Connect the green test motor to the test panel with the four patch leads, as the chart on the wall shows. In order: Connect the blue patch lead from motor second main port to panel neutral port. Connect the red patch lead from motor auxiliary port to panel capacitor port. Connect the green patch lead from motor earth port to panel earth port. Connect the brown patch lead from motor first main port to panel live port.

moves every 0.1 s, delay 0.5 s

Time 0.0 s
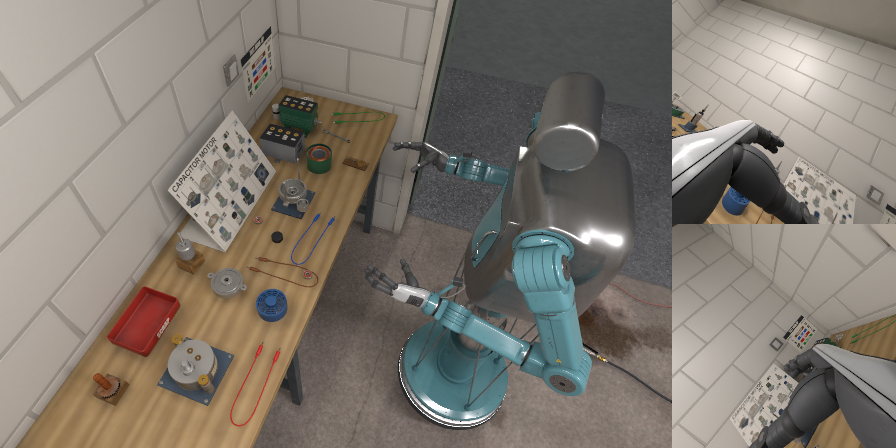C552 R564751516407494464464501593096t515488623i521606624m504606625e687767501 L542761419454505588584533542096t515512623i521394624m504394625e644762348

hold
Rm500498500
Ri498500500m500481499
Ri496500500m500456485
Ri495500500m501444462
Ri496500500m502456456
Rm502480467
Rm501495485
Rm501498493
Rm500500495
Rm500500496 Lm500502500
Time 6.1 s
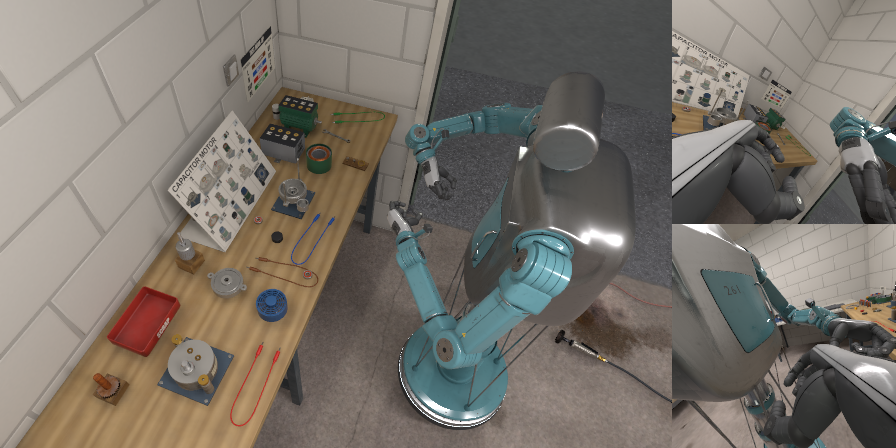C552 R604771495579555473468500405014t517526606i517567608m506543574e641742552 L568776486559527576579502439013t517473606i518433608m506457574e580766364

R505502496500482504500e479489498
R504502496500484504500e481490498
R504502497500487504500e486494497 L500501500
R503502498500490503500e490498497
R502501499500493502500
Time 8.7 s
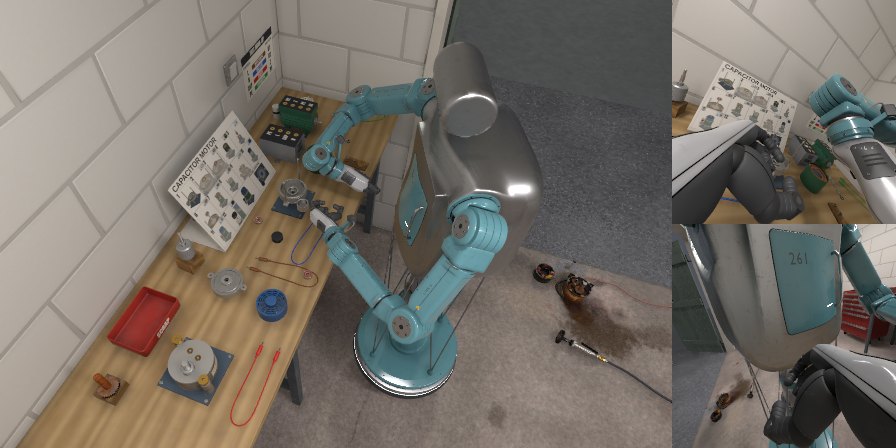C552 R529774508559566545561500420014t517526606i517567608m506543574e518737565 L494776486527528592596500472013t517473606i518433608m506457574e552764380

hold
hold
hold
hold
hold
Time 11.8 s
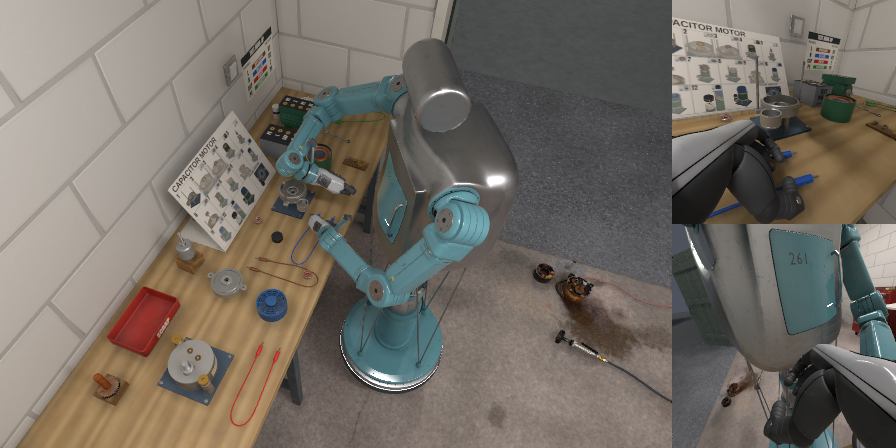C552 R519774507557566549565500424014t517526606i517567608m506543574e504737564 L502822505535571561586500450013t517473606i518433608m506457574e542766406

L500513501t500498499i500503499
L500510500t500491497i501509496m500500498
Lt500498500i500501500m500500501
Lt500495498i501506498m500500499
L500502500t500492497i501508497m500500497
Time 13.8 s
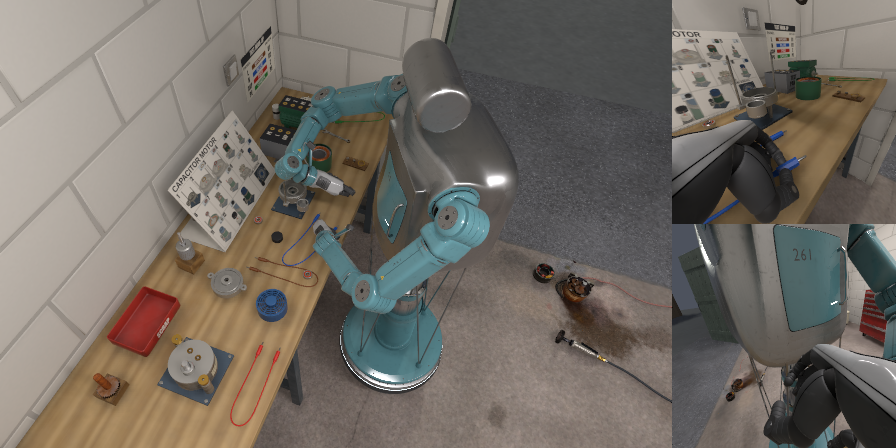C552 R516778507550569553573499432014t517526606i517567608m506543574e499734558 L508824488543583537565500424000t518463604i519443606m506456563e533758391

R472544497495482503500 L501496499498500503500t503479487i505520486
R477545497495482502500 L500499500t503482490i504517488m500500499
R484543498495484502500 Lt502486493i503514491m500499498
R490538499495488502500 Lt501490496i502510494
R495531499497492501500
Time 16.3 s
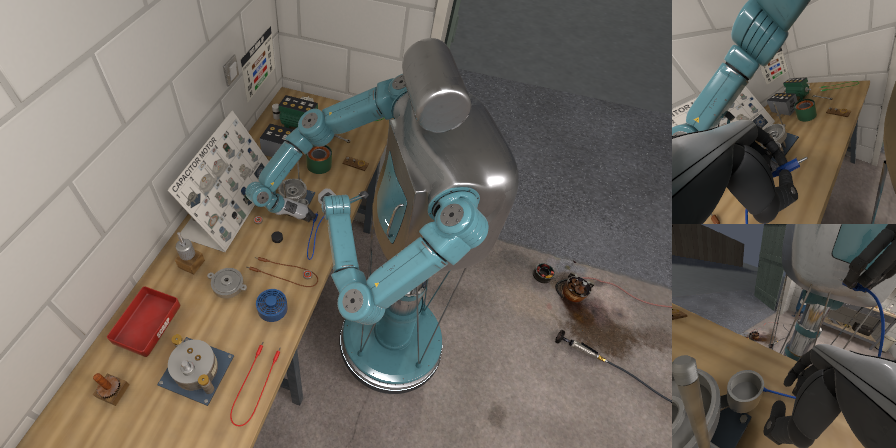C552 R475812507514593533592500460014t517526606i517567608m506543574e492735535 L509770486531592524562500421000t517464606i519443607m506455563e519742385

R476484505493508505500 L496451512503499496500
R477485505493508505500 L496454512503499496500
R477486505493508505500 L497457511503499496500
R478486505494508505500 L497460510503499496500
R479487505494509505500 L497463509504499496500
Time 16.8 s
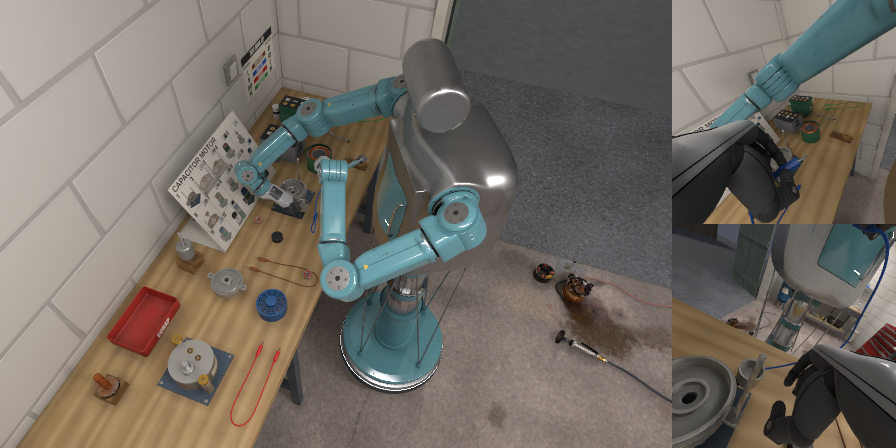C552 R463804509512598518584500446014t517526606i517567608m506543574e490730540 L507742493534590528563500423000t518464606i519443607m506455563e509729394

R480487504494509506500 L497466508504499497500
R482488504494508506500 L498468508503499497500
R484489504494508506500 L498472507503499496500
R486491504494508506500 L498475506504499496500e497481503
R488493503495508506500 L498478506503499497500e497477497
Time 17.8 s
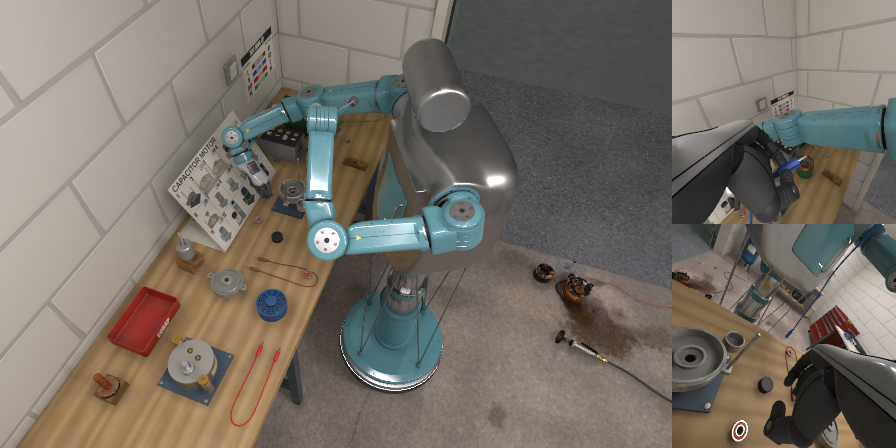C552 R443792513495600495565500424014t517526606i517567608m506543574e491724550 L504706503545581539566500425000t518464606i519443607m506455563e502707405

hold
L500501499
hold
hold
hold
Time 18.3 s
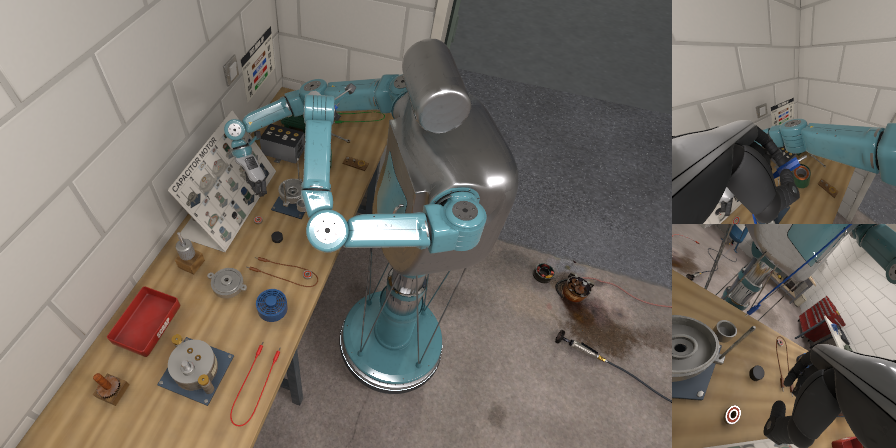C552 R439790514488599491559500420014t517526606i517567608m506543574e492723554 L504699505547578542566500425000t518464606i519443607m506455563e502701404

hold
hold
hold
hold
hold
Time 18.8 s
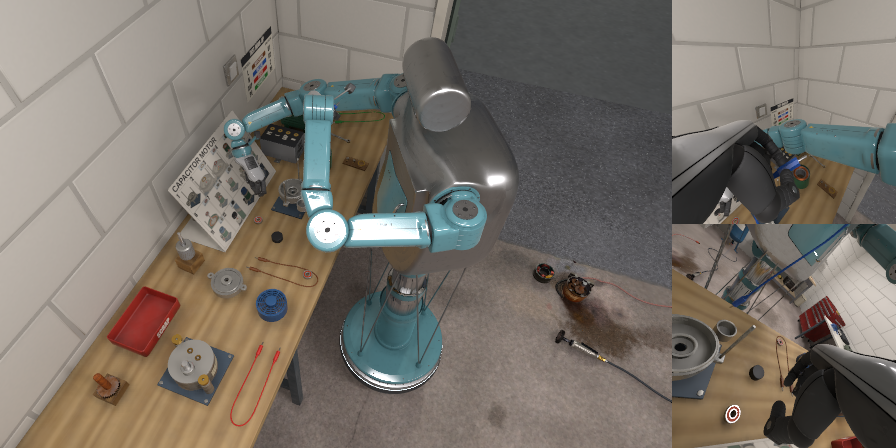C552 R439790513488599491560500420014t517526606i517567608m506543574e492723554 L504699505547578542566500425000t518464606i519443607m506455563e502701404

hold
hold
hold
hold
hold
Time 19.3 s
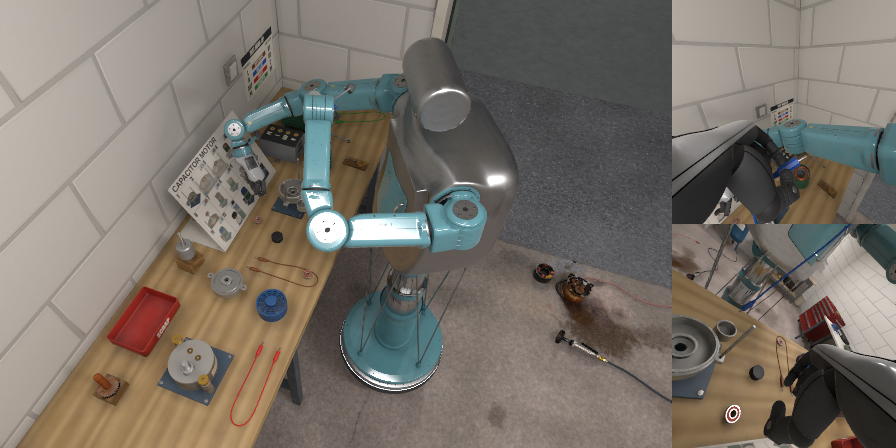C552 R439790513488599491560500420014t517526606i517567608m506543574e492723554 L504699505547578542566500425000t518464606i519443607m506455563e502701404

hold
hold
hold
hold
hold
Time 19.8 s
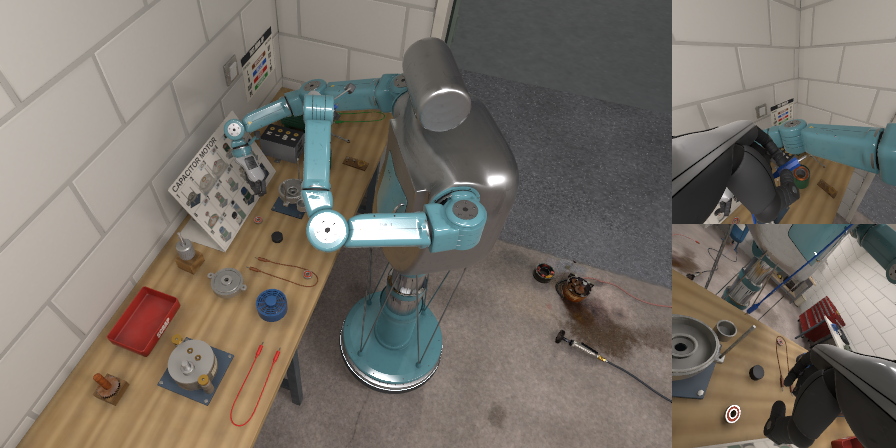C552 R439790513488599491560500420014t517526606i517567608m506543574e492723554 L504699505547578542566500425000t518464606i519443607m506455563e502701404

hold
hold
hold
hold
hold
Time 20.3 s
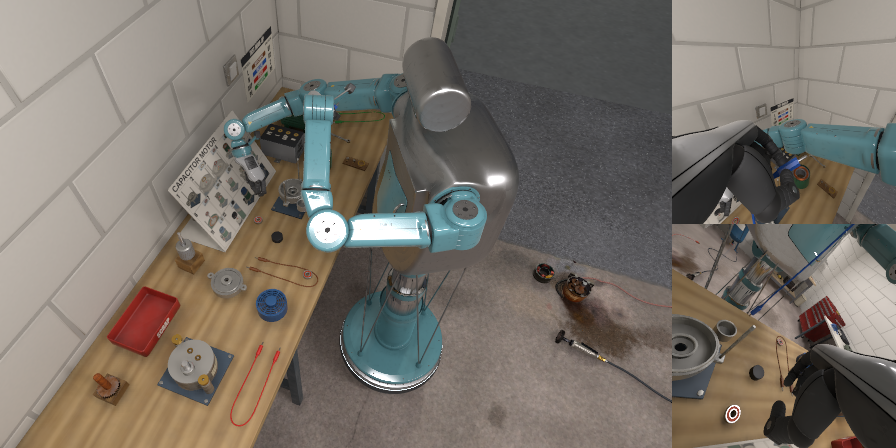C552 R439790513488599491560500420014t517526606i517567608m506543574e492723554 L504699505547578542566500425000t518464606i519443607m506455563e502701404

hold
hold
hold
hold
hold
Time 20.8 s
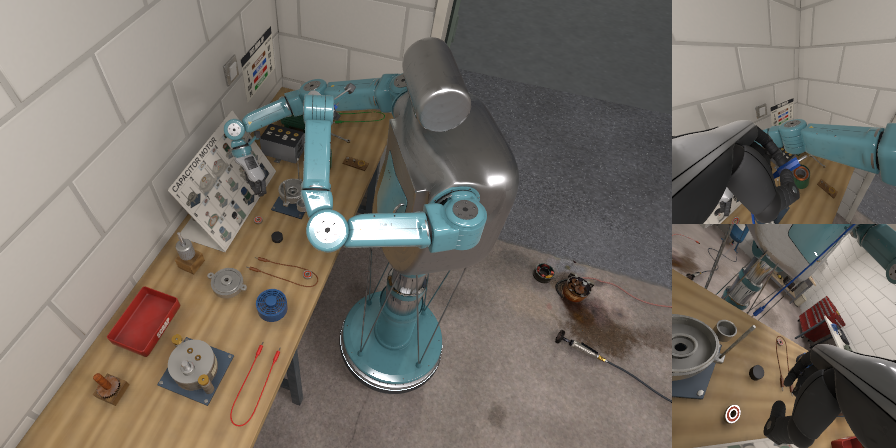C552 R439790513488599491560500420014t517526606i517567608m506543574e492723554 L504699505547578542566500425000t518464606i519443607m506455563e502701404

hold
hold
hold
hold
hold
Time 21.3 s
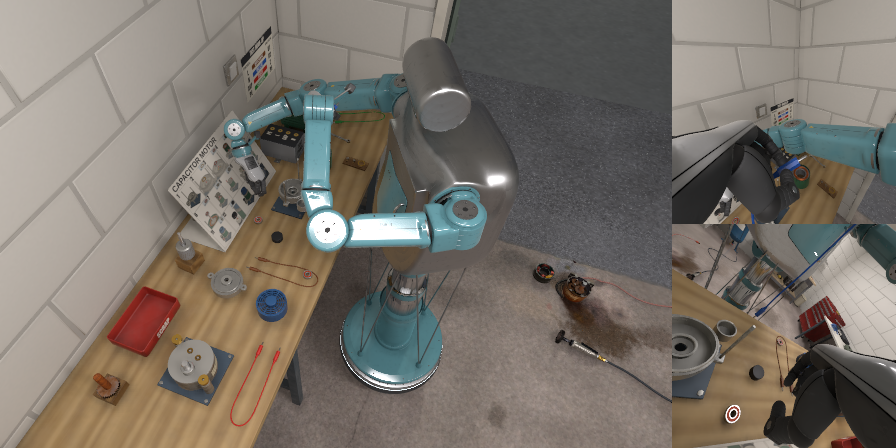C552 R439790513488599491560500420014t517526606i517567608m506543574e492723554 L504699505547578542566500425000t518464606i519443607m506455563e502701404

hold
hold
hold
hold
hold
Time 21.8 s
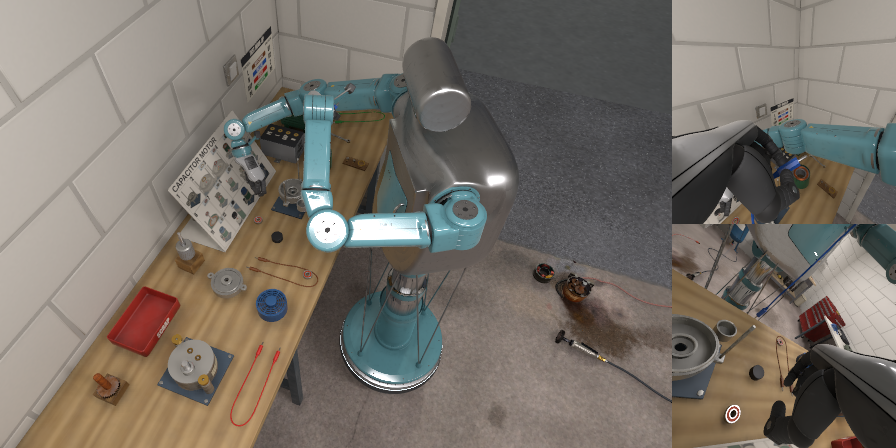C552 R439790513488599491560500420014t517526606i517567608m506543574e492723554 L504699505547578542566500425000t518464606i519443607m506455563e502701404

hold
hold
hold
hold
hold
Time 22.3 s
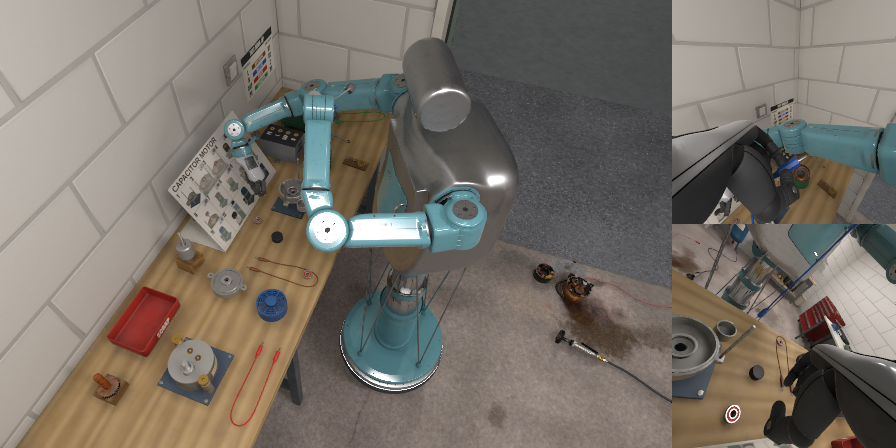C552 R439790513488599491560500420014t517526606i517567608m506543574e492723554 L504699505547578542566500425000t518464606i519443607m506455563e502701404

R504497500496499502500t500499500i500501500
R509494500491497503500t499493501i499507500 Lt502489495
R513492499487496505500
R515491496484496506500t499494500
R515489494483496507500
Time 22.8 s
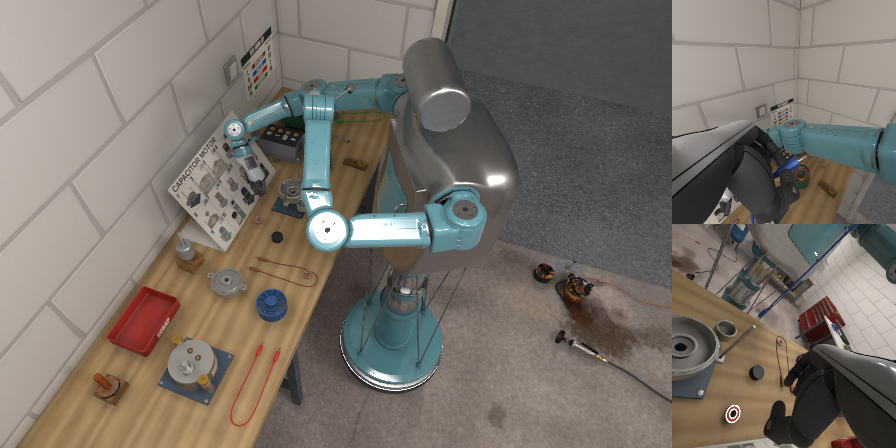C552 R439790513488599491560500420014t517526606i517567608m506543574e492723554 L504699505547578542566500425000t518464606i519443607m506455563e502701404

R515487493482496508500
R515486492482498508500
R514485492482499508500
R514483492482500508500
R513482492482501509500
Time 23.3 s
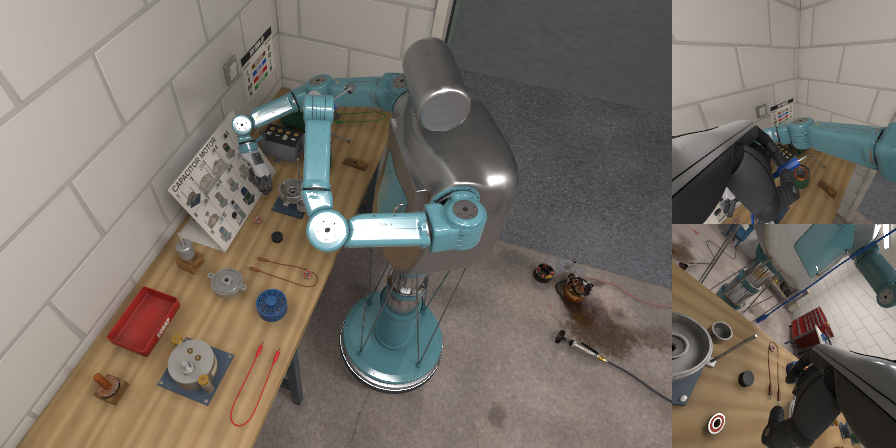C552 R445786511481594471564489424024t516520607i516574608m506543574e500725566 L504699505547578542566500425000t518464606i519443607m506455563e502701404

R512481493482502509500
R512480495483503509500
R511479497483505509500
R510478498483506508500
R509477501484508508500
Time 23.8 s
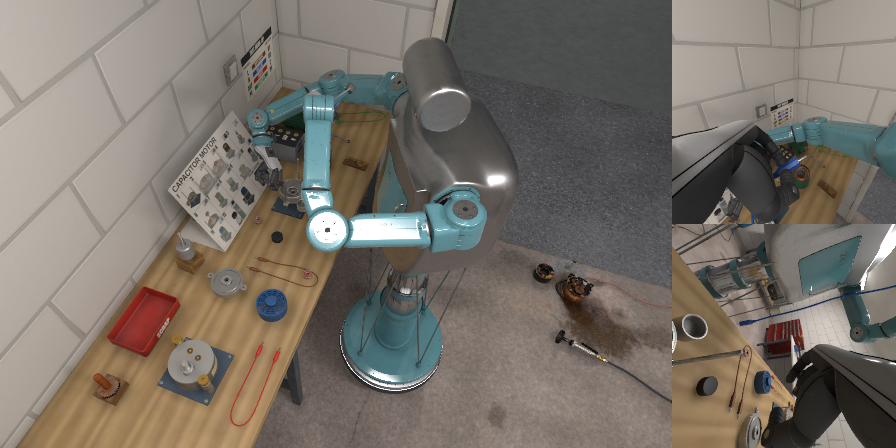C552 R452776505467573441569476432025t516519607i516574608m506543574e511729578 L504699505547578542566500425000t518464606i519443607m506455563e502701404

R507476504485509508500
R506477508486511508500
R506478511486512507500
R505479514487514507500
R503480516489515506500
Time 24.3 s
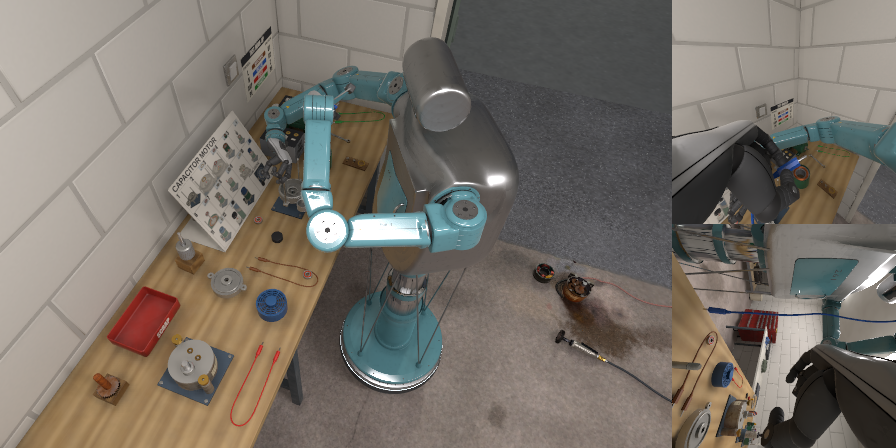C552 R457765503452549427568467434025t516519607i516574608m506543574e523730586 L504699505547578542566500425000t518464606i519443607m506455563e502701404

R503483519491516505500
R503486522493517504500
R503491525495519502500e524484512
R503496526496519501500
R504502526498519499500
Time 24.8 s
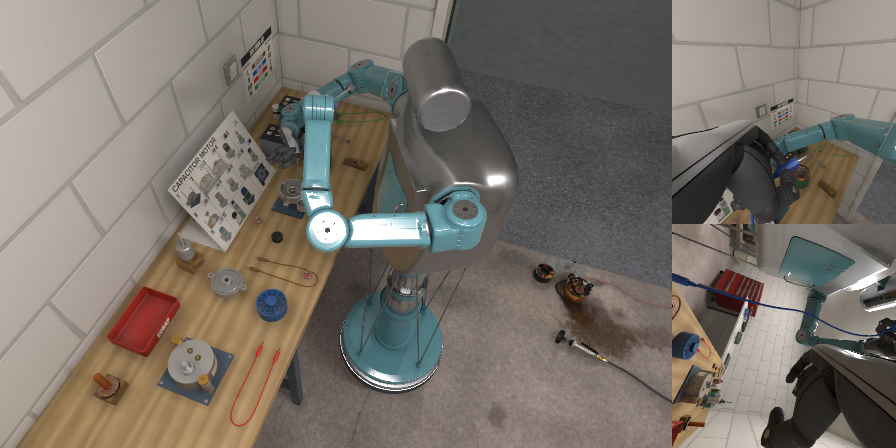C552 R459751510429522433555459428025t516519607i516574608m506543574e536728594 L504699505547578542566500425000t518464606i519443607m506455563e502701404

R505507526501519497500 L500499500
R508514525504518495500
R511519524506517494500
R515526520508515492500
R518532515511513490500
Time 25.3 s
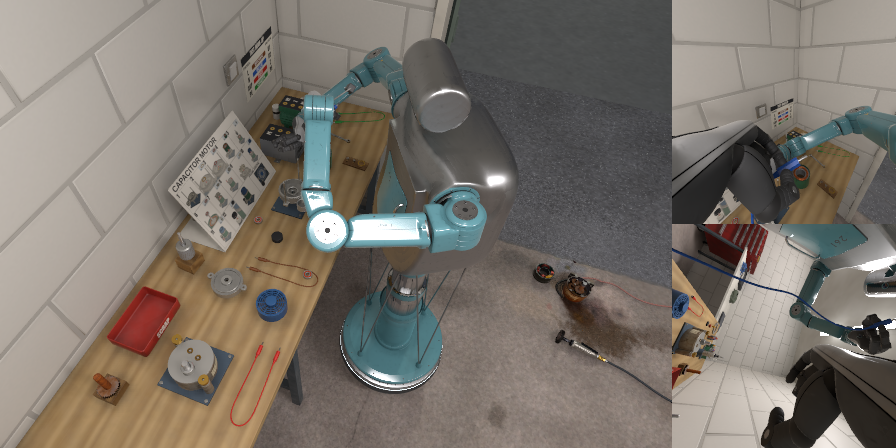C552 R460746524410515458531454417025t516519607i516574608m506543574e550720600 L504699505547578542566500425000t518464606i519443607m506455563e501702404

R523536508513509488500
R528539501514505487500
R532539493513500488500
R534538486513496488500
R535535479513492489500
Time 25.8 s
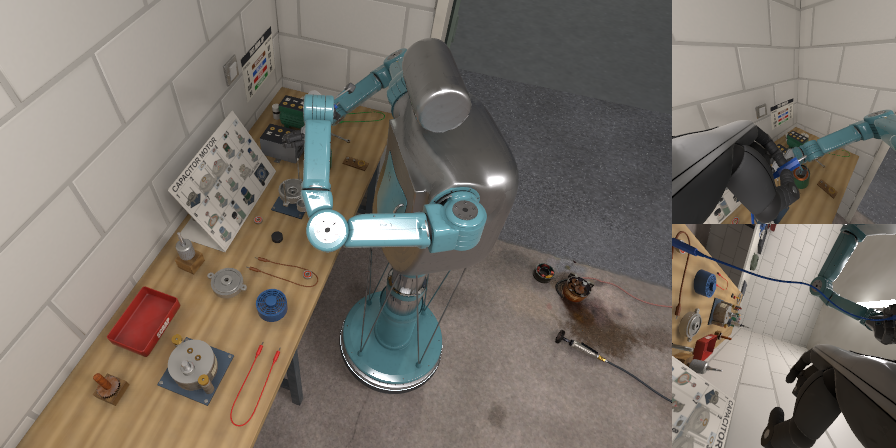C552 R466759536405530489500464407025t516519607i516574608m506543574e569725598 L504699505547578542566500425000t518464606i519443607m506455563e501702404

R535532474512489490500
R534527468510487492500
R532523464508485494500
R526520458506484496500
R520518455505484497500
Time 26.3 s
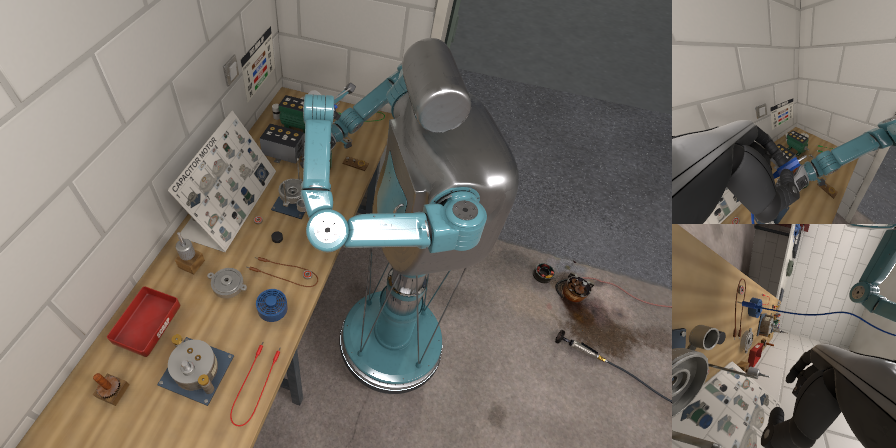C552 R483779532414551498496489401025t516519607i516574608m506543574e576725597 L504699505547578542566500425000t518464606i519443607m506455563e501701404

R510514458503486498500
R502511464501489499500e472524489
R494507474500493500500
R491503483500496500500
R493501492
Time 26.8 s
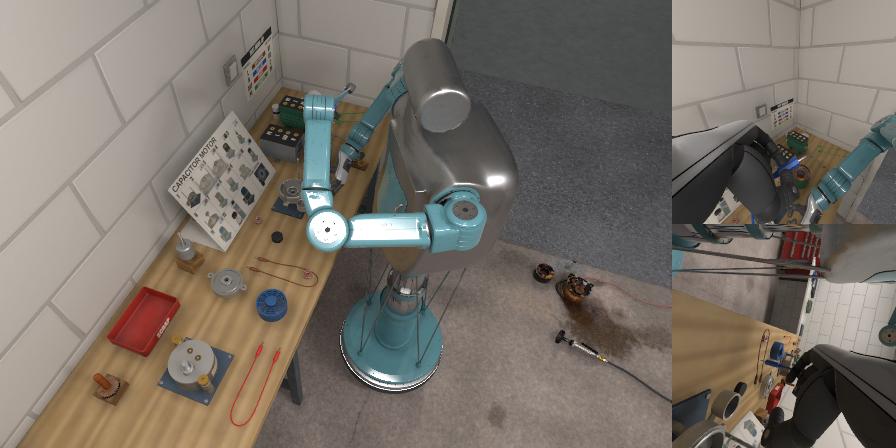C552 R498791514421560486518502402025t516519607i516574608m506543574e566731596 L504699505547578542566500425000t518464606i519443607m506455563e501701404

R497500497
hold
hold
hold
R495503498499500501500
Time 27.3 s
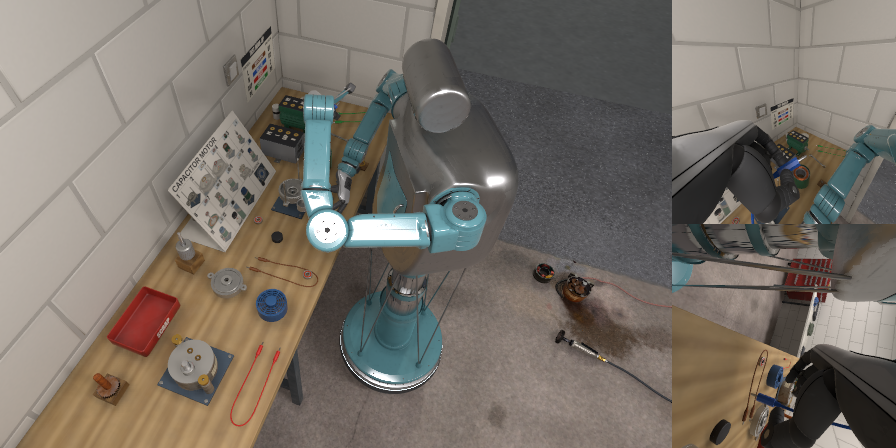C552 R497795498424560477532504405025t516519607i516574608m506543574e556740591 L504699505547578542566500425000t518464606i519443607m506455563e501701404

R491507495498500501500
R489508494497500501500
R488508495497500502500
R488509495
R488509495t500502500i500497500
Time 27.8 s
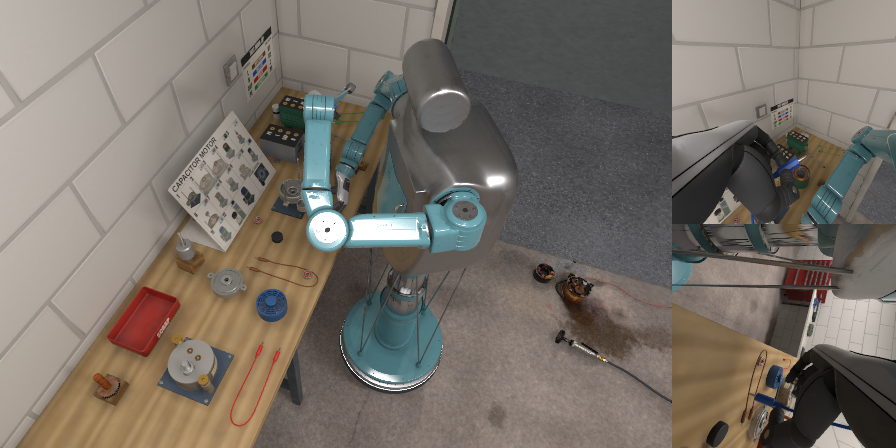C552 R497795498424560477532504405025t516519607i516574608m506543574e556740591 L504699505547578542566500425000t518464606i519443607m506455563e501702404

R489507496t501505500i501495500
R492505498i501495500
Ri501495500
R499500500
Rt500502500
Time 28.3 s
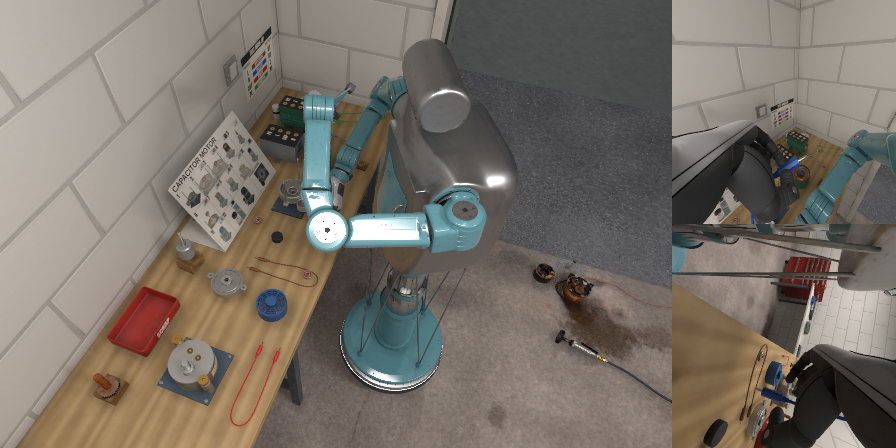C552 R490800495422557474532501405025t516519607i516574608m506543574e551745588 L504699505547578542566500425000t518464606i519443607m506455563e501702404

Rt500502500i500495500
Rt500502500i500495500
Rt500503500i500495500
Rt501504500i501495500
Rt501504500i501495500
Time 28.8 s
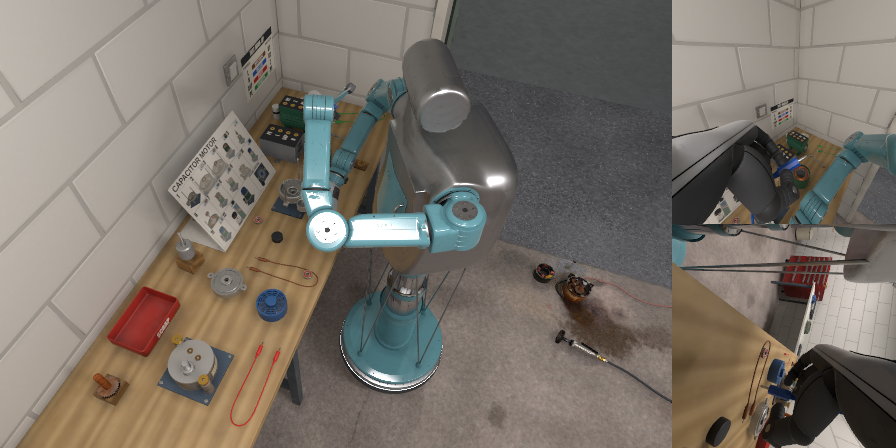C552 R488801495422557474532501405016t517524607i517567608m506543574e549745587 L504699505547578542566500425000t518464606i519443607m506455563e501702404

Rt501504500i501495500
Rt500503500i500494500
Rt500503500i500495500
Rt500504500i501494500
Rt500503498i501496497
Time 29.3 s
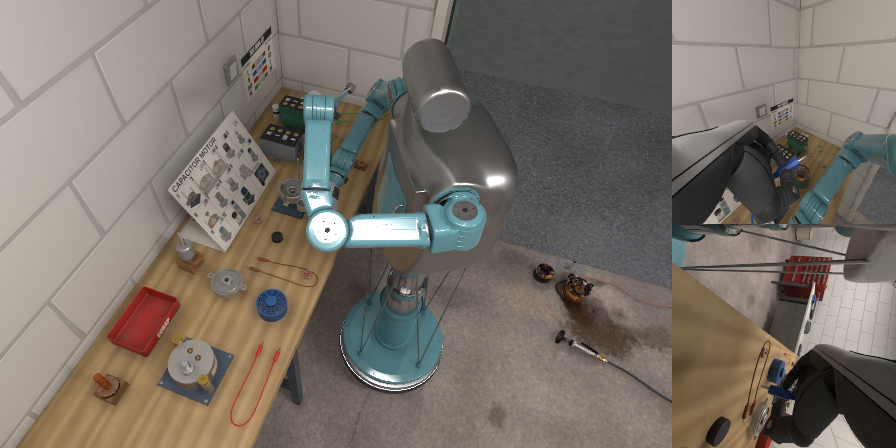C552 R488801495422557474532501405009t517528607i518561608m506543574e549745587 L504699505547578542566500425000t518464606i519443607m506455563e501702404

Rt501511494i502489492m500500497
Rt502519488i504483486
Rt502521486i503480484m500500497
Rt502520488i501481487m500500497
Rt502515491i502484490m500500497
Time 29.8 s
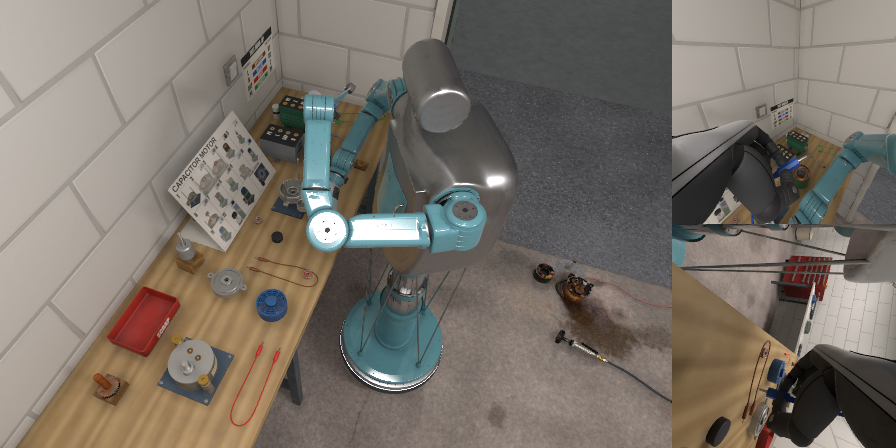C552 R488801495422557474532501405002t518533607i519555609m506543574e549745587 L504699505547578542566500425000t518464606i519443607m506455563e501702404

Rt501512493i502487492m500500497
Rm500500497
R499500499m500500497 L500501499
R491497496500501499500 L498505497498502503500
R482493493501502497500m500500497 L495511493495503506500
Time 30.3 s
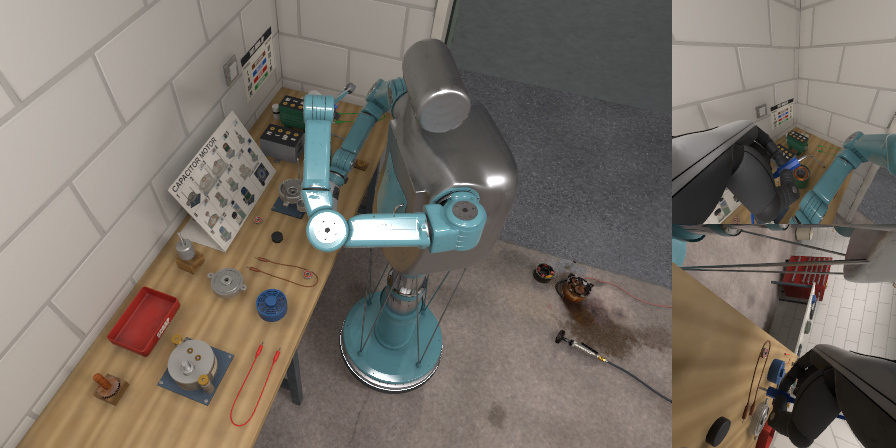C552 R488801495422557474532501405000t518534607i519555609m506544570e549745587 L504699505547578542566500425000t518464606i519443607m506455563e501702404

R473489491501503497500 L491519488492505509500
R466487488501503497500 L489526483490507512500
R463486486500503497500m500501498 L487533479490508513500
R461485486500503497500 L485538475491507513500
R462485487501503498500 L483540473491507513500
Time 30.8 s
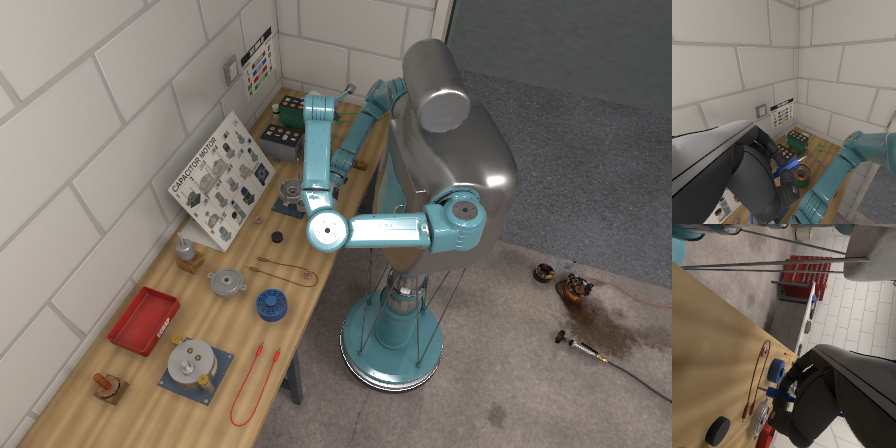C552 R484800493423559476531501405000t518534607i520555609m506544566e546746586 L503701503545581538565500424000t518464606i519443607m506455563e501701404

R462484487501503498500e473503481 L483541473491507512500
R462485487500502498500e473502479 L484542474492506512500
R461485486500502498500e472500479 L484541474493506512500
R461485486500503498500 L483541473494506512500
R461485486500503498500 L483542473494506512500
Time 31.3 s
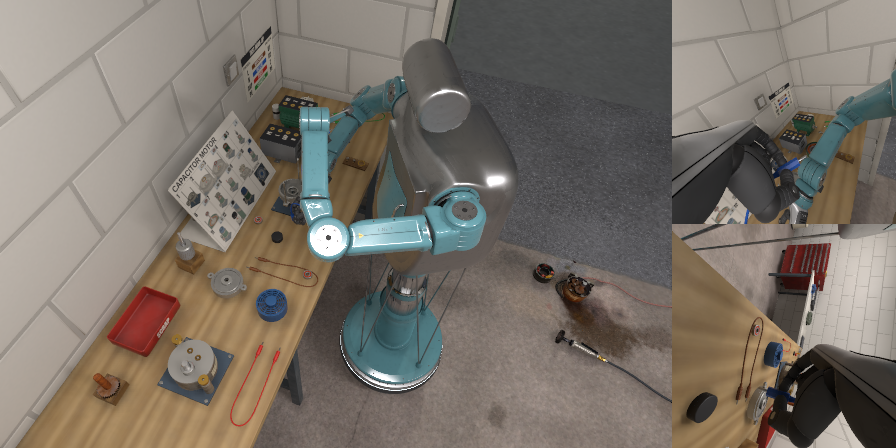C552 R467794487425563480526500403001t518534607i520555609m506544563e531748578 L496717492530593520555500417000t518464606i519443607m506455563e503706396

R462485487501502498500 L484542473493506512500
R462485487501502498500 L484541474493507513500
R462485487500503498500 L484540475494507515500e512512479
R462485487500503497500 L485539475494507515500
R465486487500503497500t502513493i502485490 L488532479495507514500
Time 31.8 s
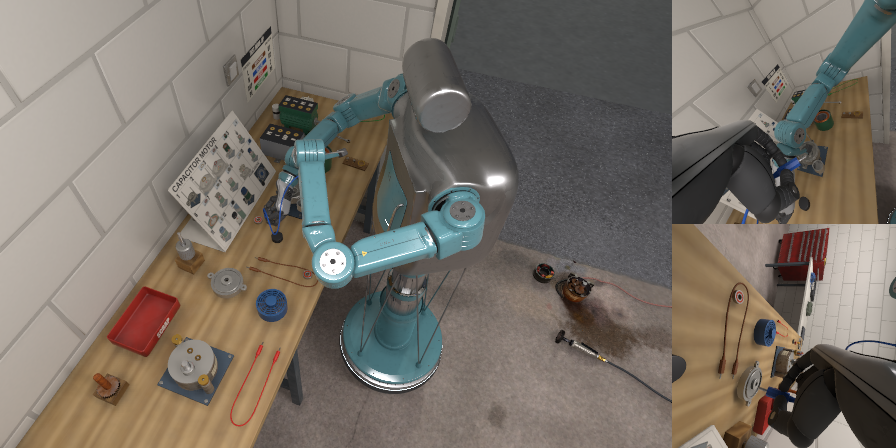C552 R444785480427566484521500402001t518534607i520555609m506545563e516748567 L485742476508600504544500410000t518464606i519443607m506455563e507715385

R468487489500504498500t502512494i502486491 L491525484495507513500
R475490492501503498500t502514492i502484489 L493517489496505511500
R481492494500503498500t502513493i503485490m500501500 L496512493498504508500
R490496496t502512494i503487491 L498506497499502505500
hold
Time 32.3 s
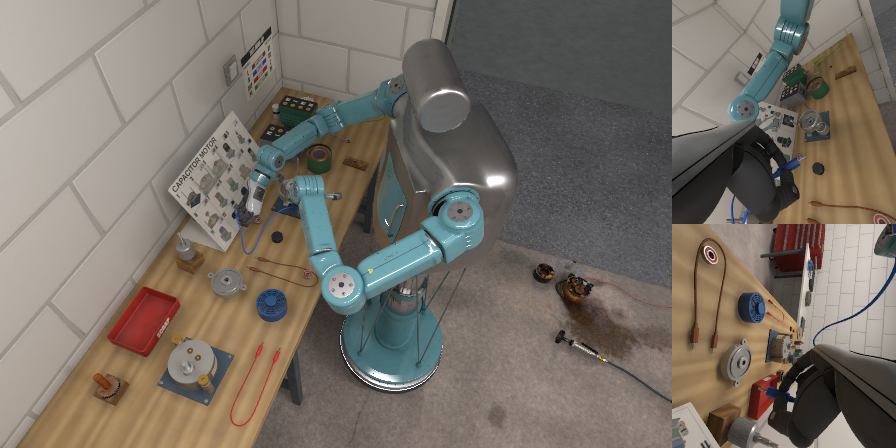C552 R426778474429569488517500401001t518534607i520555609m506545563e502743553 L477761464485599494534500406000t518464606i519443607m506455563e513722374

L500500500
R500500501
hold
hold
B499497497
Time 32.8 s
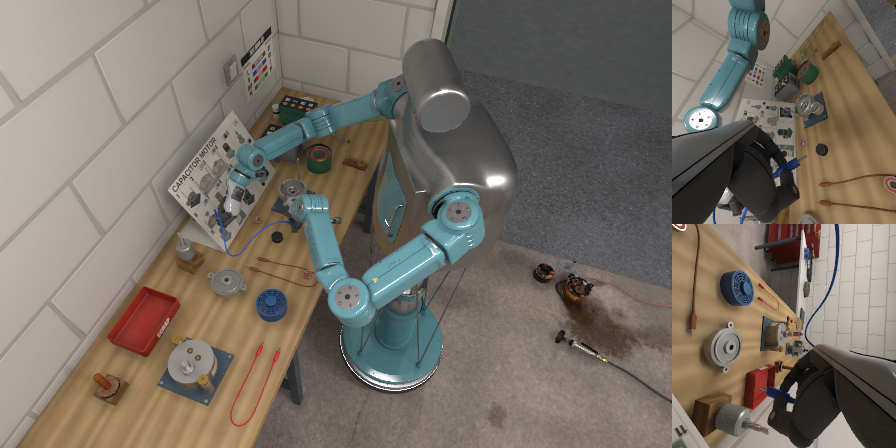C552 R416774470431572491513500401002t519534607i518555609m506545563e497740546 L474768459469595491527500404000t518464606i519443607m506455563e516724372

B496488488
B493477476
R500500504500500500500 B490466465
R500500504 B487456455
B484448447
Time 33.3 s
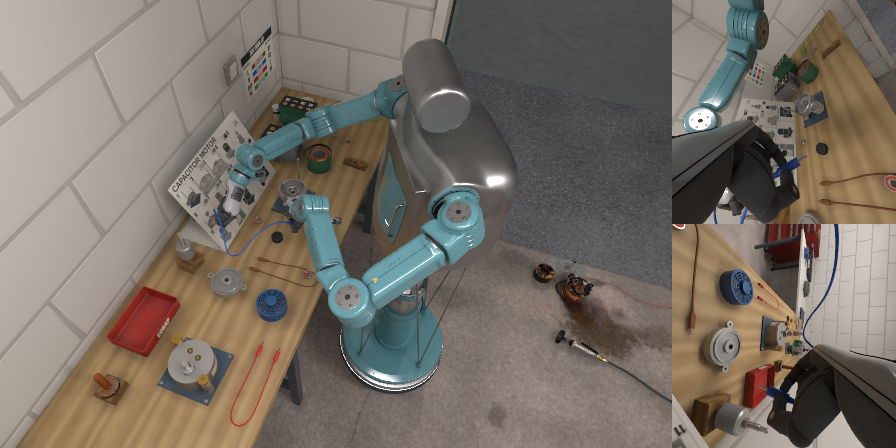C552 R416774470431572491512500401002t519534607i518555609m506545563e497740546 L474768459470595491527500404000t518464606i519443607m506455563e515724372

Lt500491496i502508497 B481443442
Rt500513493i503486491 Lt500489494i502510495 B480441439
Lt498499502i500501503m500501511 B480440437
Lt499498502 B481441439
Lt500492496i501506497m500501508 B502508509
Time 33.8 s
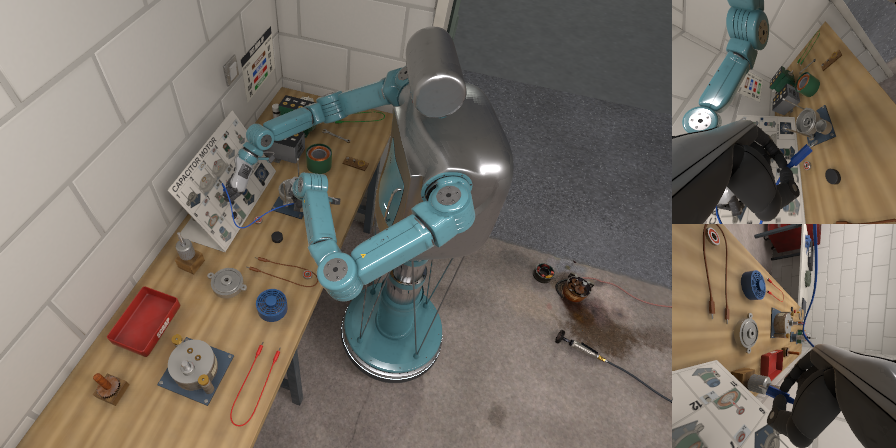C552 R422775514430572502498500400002t519534607i518555609m506545563e513740577 L477768495469595496512500401000t520459604i520448605m506455563e506724403

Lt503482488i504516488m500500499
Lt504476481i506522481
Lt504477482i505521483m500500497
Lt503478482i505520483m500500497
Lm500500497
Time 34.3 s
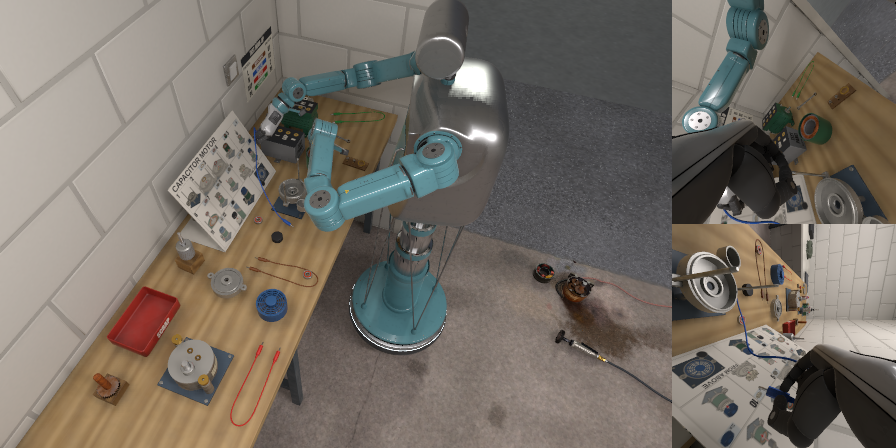C552 R440774572431571511482498402002t518534607i519555609m506545563e538740615 L491768544468595499496498400000t518459607i519448608m507456573e502724444

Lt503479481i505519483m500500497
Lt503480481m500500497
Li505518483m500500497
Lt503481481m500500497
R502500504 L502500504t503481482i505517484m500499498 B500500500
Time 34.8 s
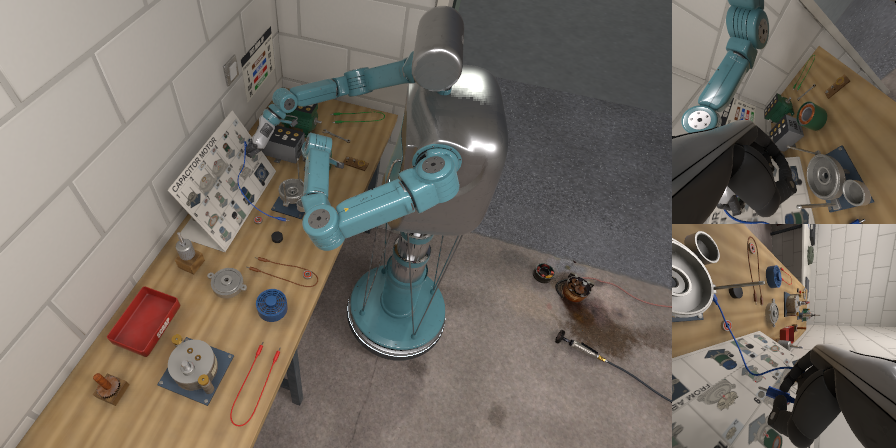C552 R433774553431571510485499401002t518534607i519555609m506545563e531740602 L485768527468595499500499400000t518458606i519449607m507456569e501724430

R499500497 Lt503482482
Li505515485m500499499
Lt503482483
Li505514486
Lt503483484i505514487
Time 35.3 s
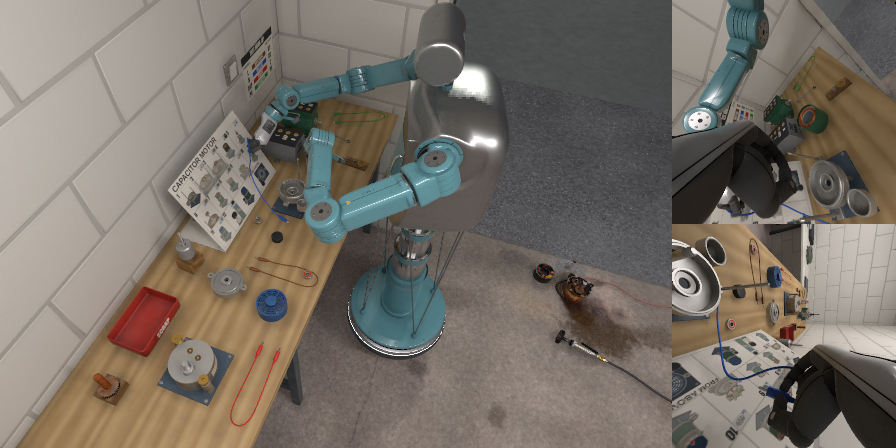C552 R433774553431572510485500401002t518534607i519555609m506545563e531740603 L485768527468595500500499400000t518458605i519449606m507456564e501724430

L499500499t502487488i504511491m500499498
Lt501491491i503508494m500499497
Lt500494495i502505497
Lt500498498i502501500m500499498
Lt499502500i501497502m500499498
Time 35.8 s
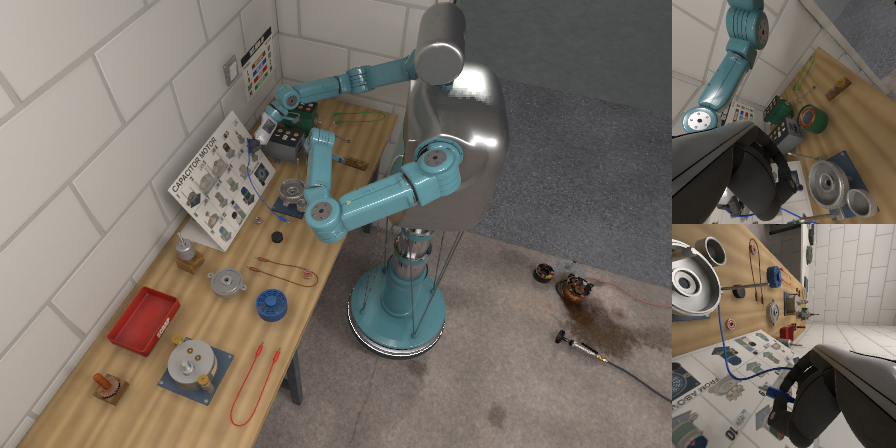C552 R432774552431572510485500401002t518534607i519555609m506545563e530740603 L485768526468595500500500400000t519458603i520448604m507455563e501724430

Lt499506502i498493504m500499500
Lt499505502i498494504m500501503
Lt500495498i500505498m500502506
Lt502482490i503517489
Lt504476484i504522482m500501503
